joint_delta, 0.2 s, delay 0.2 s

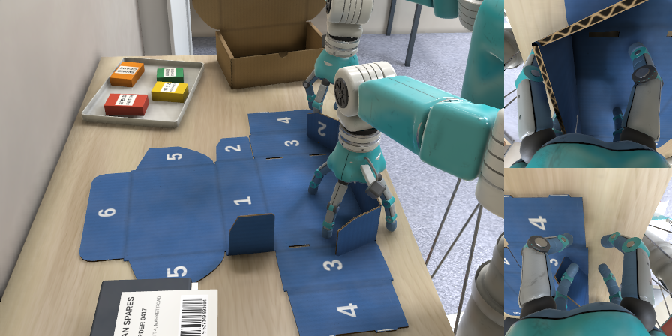R joints 68 75 -54 136 90 -92 -53, 350 -262 42, 7 -1 -100, -63 78 -5, 55, tips 0 -36 123, 32 0 122, 0 32 122, -31 0 122. L joints 105 24 -88 93 -78 75 127, 397 -21 14, -3 0 -100, 78 63 -3, 126, tips 0 72 123, 70 0 124, 0 -71 123, -71 0 123. Torso joints 308. Base. Camera 698 552 573, -18 -77 -61, -97 23 0

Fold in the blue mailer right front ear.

R530417476354472481432505t500499500i504500500m500504500r491500502 L474494499472519499461489t500487504i501500499m500501499r501500499 T499 B500500500
